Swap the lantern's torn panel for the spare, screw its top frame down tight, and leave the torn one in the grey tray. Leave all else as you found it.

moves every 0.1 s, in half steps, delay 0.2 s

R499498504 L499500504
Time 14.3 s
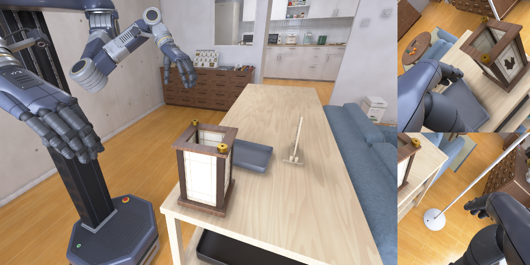C527 R439542325504600502595497468096t515488623i521606624m504606625r487607622l472604602e360547341 L477541428500600493426504567096t515512623i521394624m504394625r487393622l472396602e403531422

hold
Li501500500r500511501l500502501
Li502500500m501500500r500542494l502524507
Li502500500m502500500r502563467l506554496
Lr503551448l507561468
Ll505539455
Ll501511465
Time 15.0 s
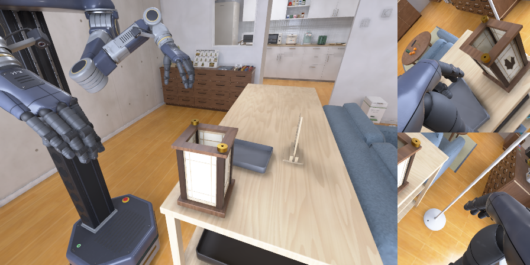C527 R439542325504600502595497468096t515488623i521606624m504606625r487607622l472604602e360547341 L477541428500600494426504567096t515512623i523395624m505394625r488437613l474423609e403531422

Ll500500486
Lr500499495l501500495
Ll501499496
Ri501500500r500489501l500498501 Lr500500498l501500498
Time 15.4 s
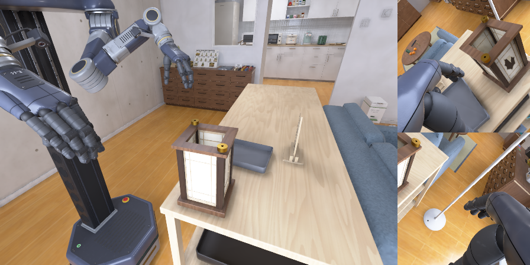C527 R439541325504600502595497468096t515488623i521606624m504606625r487607622l472604602e360547341 L477541428500600494426504567096t515512623i523394624m506394625r490461571l478462563e403531422

Ri502500500m501500500r500458494l502476507 Lr500500499l500499499
Ri502500500m502500500r502437467l506446496
Rm502500500r503449447l507439468
Rr502477457l505461455
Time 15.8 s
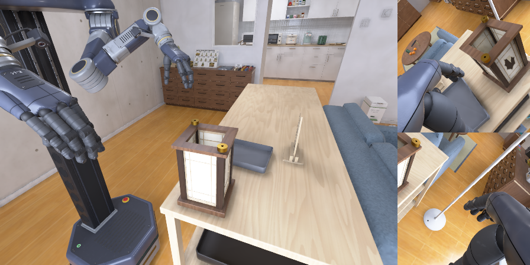C527 R439542325504600502595497468096t515488623i522605624m504606625r487590622l472598605e360547341 L477541428500600494426504567096t515512623i523394624m506394625r490460567l479462560e403531422

Rl501489465
Rr500500496l500500486
Rt500501500i501498501m500499500r500501495l500501493 L498498502t500499500i501502501m500501500
R496486511503494486500t500509501i500488501m500491500 L499482492494508487500t500491501i500512501m500509500
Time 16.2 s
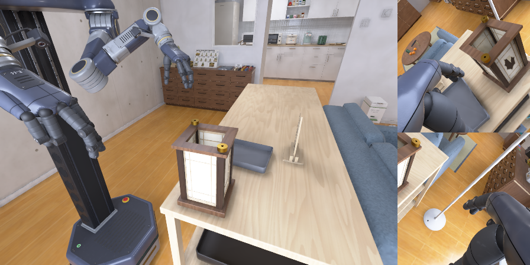C527 R439541325504600502595497468096t515488623i523606624m506606625r490540571l479538566e360547341 L477541428500600494426504567096t515512623i523394624m506394625r490460566l479461560e403531422

R495468528508486465500t500511501i500486501m500488500 L500458478488520465500t500488501i500514501m500512500
R485458538513484450500t500514501i500488500m500488500 L496442469485528450500t500486501i500512500m500512500
R475460538516486446500t500512500i500490499m500488500 L490436466484534444500t500489500i500510499m500512500e470518511
R457474535516490446500t500513500i500489500m500488500 L485438463486536445500t500489500i500511500m500512500
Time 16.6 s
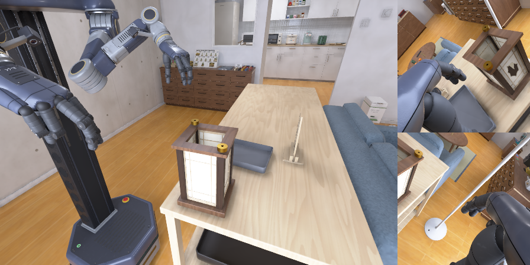C527 R439538328516599506595486472086t515495624i523594626m506598625r490540566l478539559e358550344 L478537425511599489432516571086t515504624i523406626m506402625r490460566l479461560e401532423

R439490532518498446500t500513500i500488500m500488500 L481442462487538447500t500487500i500512500m500512500
R422510528514508458500t500513500i500488500m500488500 L474446463491540448500t500487500i500512500m500512500
R408528526506520477500t500510500i500495500m500489500 L466450461496542446500t500489500i500505500m500511500e488526520
R402538523497526495500t500502500i500495500m500495500 L459458460499544449500t500498500i500505500m500505500e492524519
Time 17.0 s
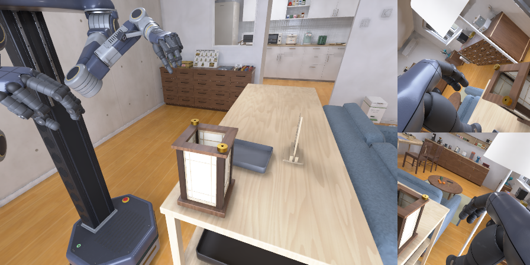C527 R432532335553583519584452475056t515511624i523581625m506583625r490540566l478539559e350563365 L476523416545585472466545582057t515490624i523419625m506417625r490460566l479461560e395537426

R405536519486526510500t500502500i500498500m500497500 L450466460503546452500t500498500i500502500m500503500e499524518
R418530515481524517500t500503499i500497499m500498499 L446476460508548455500t500497499i500503499m500502499l500500499e505520517
R433522510480520519500t501515497i500493499m500492498r500500497l501501498 L442484459512550455500t501485497i500507499m500508498r500500497l500500498e512516514
R456512506487512516500t500504500i500498500m500498500r500500499l501500500 L440496461516550458500t500496500i500502500m500502500r500500499l500500499e514512511
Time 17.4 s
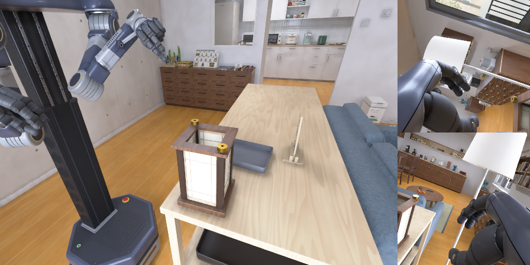C527 R412539339562578507574444462040t515519624i523573625m506574625r490540566l478539559e351569395 L468513406562564454513550586040t515482625i523427625m506426625r490460566l479461560e394542430

Rt501510498i500495499m500495499r500500498l501500499 L438506462521552463500t501490498i500505499m500505499r500500498l500500498e517508505
R496502501499500504500t499493502i500504501m500504501r500500502l500500502 L435516466526554468500t499507501i500496500m501496501r500500502l500500501e522502502
Rl500500501 L434526470529554473500i500496501e530506505
Rr500500501 L443528479528548481500m500496501e565532532
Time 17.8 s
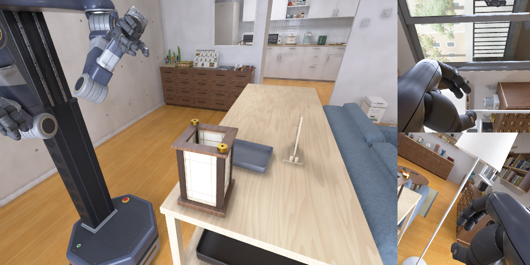C527 R402542340555583492575447460027t516528623i523569625m506569624r490540565l479539558e354568404 L455511396559551438557528577026t516473623i523431625m506431624r490460565l479461558e396545433

L455526490526538489500t500503501e595544558
Rt500499500 L462530495526534493500e598536565
L460532497525532496500e593520560
L458536498531534500500e594506554
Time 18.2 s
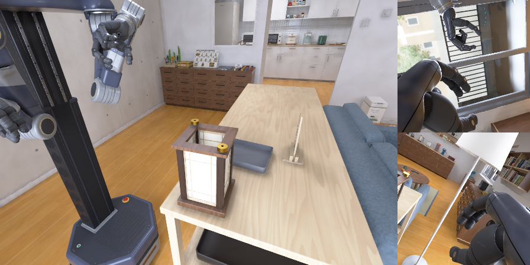C527 R402542339554584493575448460036t515522625i523572626m506573625r490540566l479539559e354568403 L442516390544557431584502555036t515479624i523427626m506428625r490460566l479461560e409551439

L455538502534536502500e589492547
L456538506536534505500e580482539
L458540508535534508500e570478529
L470530509527524509500e547482519
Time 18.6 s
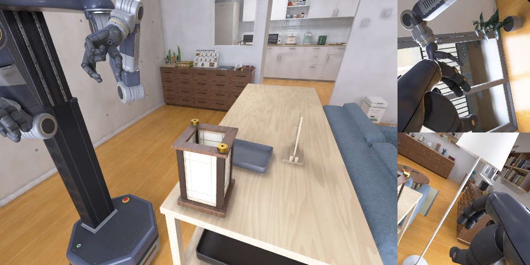C527 R402542340554584493575448460036t515522625i523572626m506573625r490540566l479539559e354568404 L433525390528571436595490530036t515479624i523427626m506428625r490460566l479461560e428552451

L487512506513510505500e521490508
hold
hold
hold
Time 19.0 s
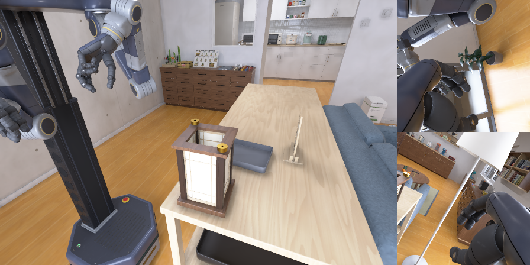C527 R402542340554584493575448460036t515521625i523572626m506573625r490540566l479539559e354568404 L426532391515584447599490511036t515479624i523427626m506428625r490460566l479461560e438549455

hold
hold
R497498504 L499498504
hold
L497498504
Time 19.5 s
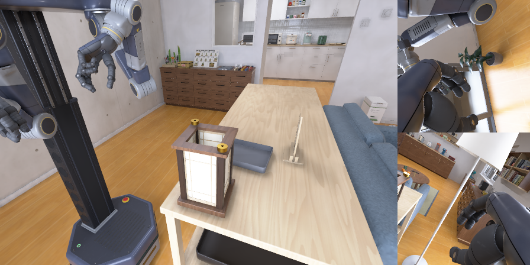C527 R402542340554584493575448460036t515521625i523572626m506573625r490540566l479539559e354568404 L426532391514584447599490511036t515479624i523427626m506428625r490460566l479461560e438549455

hold
hold
B501500501
B504497508
R500498502 B509492521
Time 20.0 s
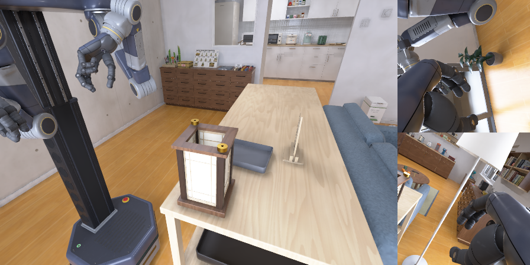C527 R402542340554584493575448460036t515521625i523572626m506573625r490540566l479539559e354568404 L426532392515584447599490511036t515479624i523427626m506428625r490460566l479461560e438549455

B516488535
B523484548
B528480558
B532478566
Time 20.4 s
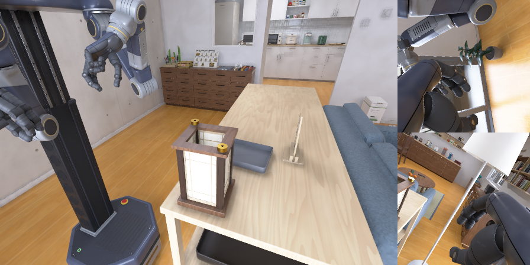C527 R412541339555584497578448466036t515521625i523572626m506573625r490540566l479539559e359568399 L433531392519584448598490519036t515479624i523427626m506428625r490460566l479461560e440549456

B534477571
B535476573
B535476572
B533477569
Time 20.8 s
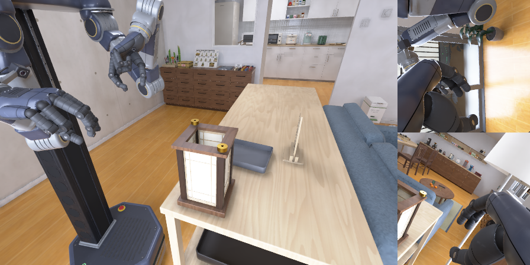C527 R443542337554584508584448482036t515521625i523572626m506573625r490540566l479539559e377568386 L452532393529584454592490538036t515479624i523427626m506428625r490460566l479461560e446549458

L497498504 B530480563
B526482554
B521486543
B514490531
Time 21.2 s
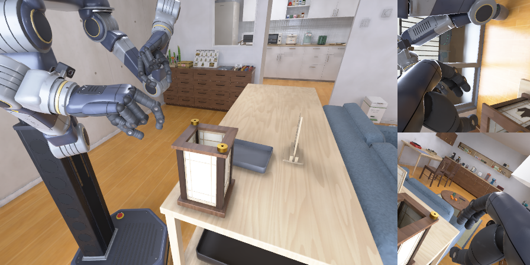C527 R473542342551584519585448500036t515521625i523572626m506573625r490540566l479539559e399568377 L471532399537584460582490556036t515479624i523427626m506428625r490460566l479461560e451549461

B507494516
hold
hold
hold
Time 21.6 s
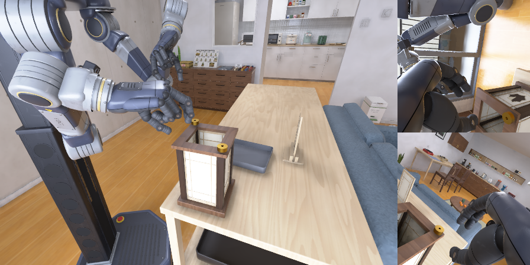C527 R485542346549584523585448506036t515521625i523572626m506573625r490540566l479539559e410568375 L478532402540584463578490562036t515479624i523427626m506428625r490460566l479461560e454549463

hold
hold
hold
hold
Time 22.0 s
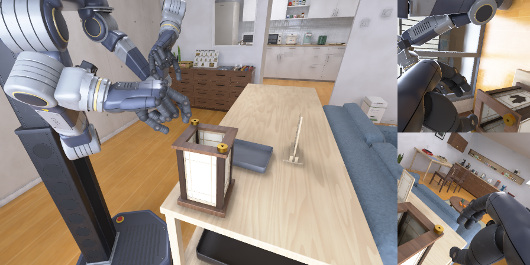C527 R484542345550584522585448506036t515521625i523572626m506573625r490540566l479539559e410568374 L477531402540584463578490562036t515479624i523427626m506428625r490460566l479461560e454549463

hold
R515508509502518513500 L511520494510500510500e511490506
R536518517502538523500 L531544485522500522500e526476513
R543520520501546527500 L542556481527500529500e536464517
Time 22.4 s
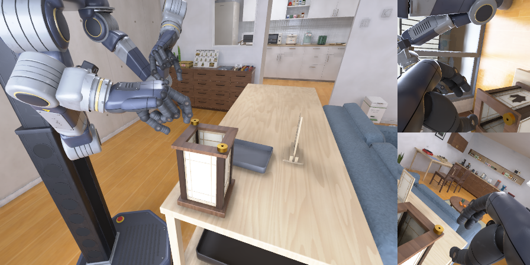C527 R484542345549584522586449504036t515521625i523572626m506573625r490540566l479539559e410568374 L477532402540584464578490562036t515479624i523427626m506428625r490460566l479461560e454549463

R543520518503546527500 L542558479527500531500e541456512
R542518516502546525500 L543560477527500531500e542450504
R540518515502546525500 L541560477527500529500e542442492
R542516516502546525500 L536554480526500525500e536442482
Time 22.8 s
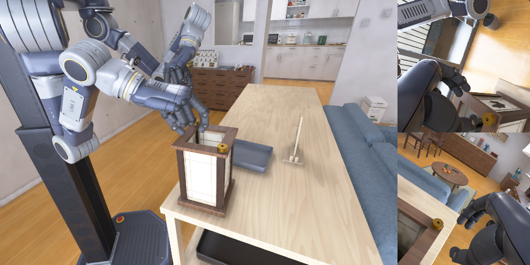C527 R493547349535593510591468474036t515521625i523572626m506573625r490540566l479539559e407568371 L486545398519597482580496560036t515479624i523427626m506428625r490460566l479461560e461542465

R542518514501548527500 L529542485521500520500e529450477
R542518514501548527500 L518524493510500512500e515472483
R542516516502544525500 Le505490495
R530510514503534517500e579472488
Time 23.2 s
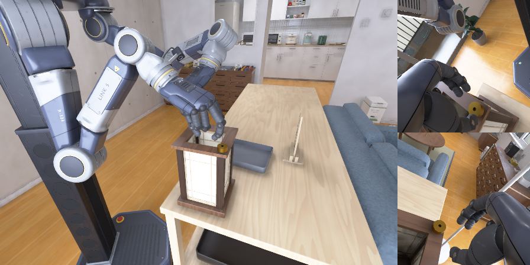C527 R502552352518598501581486443036t515521625i523572626m506573625r490540566l479539559e422567351 L493556395501600500580500560036t515479624i523427626m506428625r490460566l479461560e469530462

R519504510502522511500e548488525
R515502507501516508500e529502564
R513506506501516508500e521506583
R511510506500516510500e518502579
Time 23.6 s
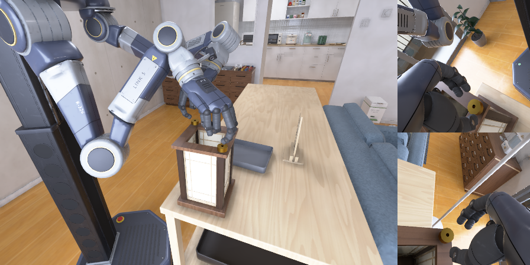C527 R509554354506600500567496426036t515521625i523572626m506573625r490540566l479539559e440562347 L493556395500600500580500560036t515479624i523427626m506428625r490460566l479461560e469529461

R507508505501510508500e513498551
R501502504
hold
hold
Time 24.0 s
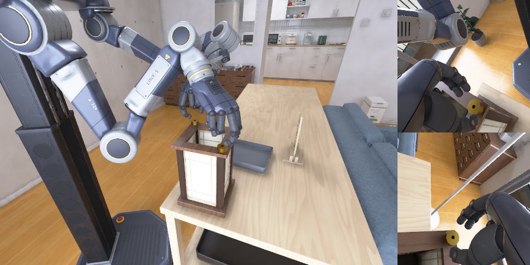C527 R511556355500600500560501420036t515521625i523572626m506573625r490540566l479539559e444562363 L493556395500600500580500560036t515479624i523427626m506428625r490460566l479461560e469529461

hold
hold
R500512502 L498512502
R500526502 L498526500
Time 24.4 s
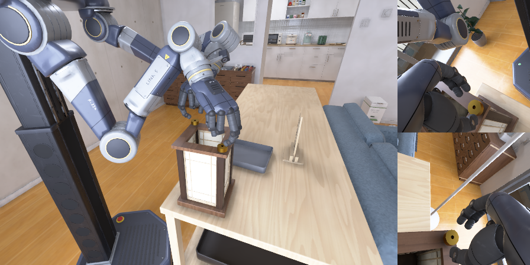C527 R511556355500600500560500420036t515521625i523572626m506573625r490540566l479539559e444562363 L493556395500600500580500560036t515479624i523427626m506428625r490460566l479461560e469529461

R498530500 L498532500
R498526500 L498526500500498500500
R498516500 L498516500
hold
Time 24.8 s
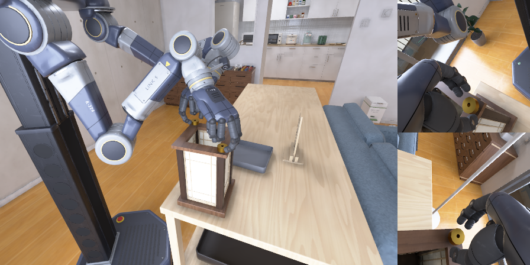C527 R511561354500600500560500420036t515521625i523572626m506573625r490540566l479539559e441564363 L493562394500600500580500560036t515479624i523427626m506428625r490460566l479461560e468530461

hold
Rt500505500i500495500m500496500 Lt500495500i500505500m500504500
Rt500506500i500494500m500495500 Lt500494500i500506500m500505500
Rt500506500i500494500 Li500506500m500505500
Rt500506500i500494500m500495500 Lt500495500i500506500m500505500
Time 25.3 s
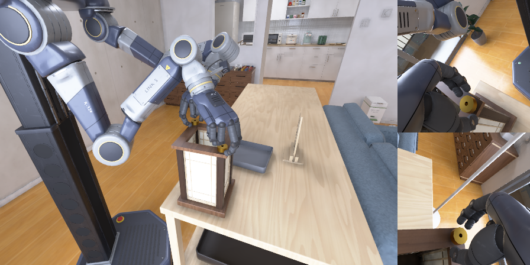C527 R511563354500600500560500420035t515522625i523572626m506572625r490540566l479539559e439564363 L493563394500600500580500560034t515478625i523428626m506428625r490460566l479461560e468531461

Rt500505500i500494500m500495500 Lt500495500i500506500m500505500
Rt500500499i500494499m500495500 L498498502t500501500i500506500m500505500
Ri500499499m500495500 Lm500505500
R498500502t500502499i500497499m501500500 Lt500493498i500504499m500502499r500500499
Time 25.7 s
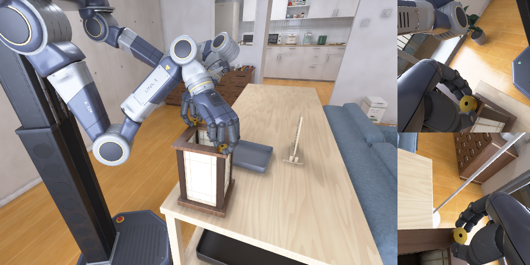C527 R511563354500600500560500420022t515528625i524565626m506565625r490540566l479539559e439564363 L493563394500600500580500560022t515473625i524436626m506435625r490460566l479461560e468531461

Rt501512498i499494499m500498499r500500499l500500499 Lt501483495i499507497m500504497r500500497l500500498
Rt502520495i499490497m500495497r500500497l500500497 Lt502475492i498510496m500508496l501500497
R498498502500498500500i498490497m499493497l501500497 L498498502500498500500t502475492i498511496m500509496r500500497
R498498502500482500500t502517495i498489497r500500497l501501497 L498498502500482500500r500500497l501499497
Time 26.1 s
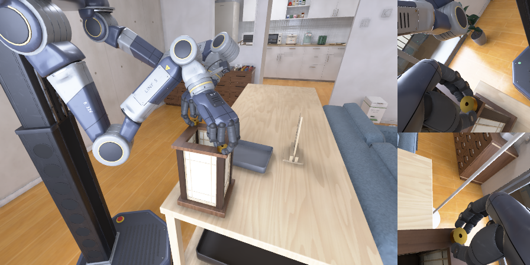C527 R511563354500600500560500420020t515528624i524564626m506563625r490540566l479539559e439564363 L493563394500600500580500560019t515472624i524438626m506437625r490460565l478461559e468531461

R498498502500462500500r500500497l501501498 L496498501500462500500m499510496r500500497
R498498502500438500500l501501498 L496498501500438500500r500500497l500500498
R498498502500420500500r500500497l500500498 L498498502500420500500t504477492r500500497l500500498
R498498502500414498500t503518494l500500498 L498498502500412500500
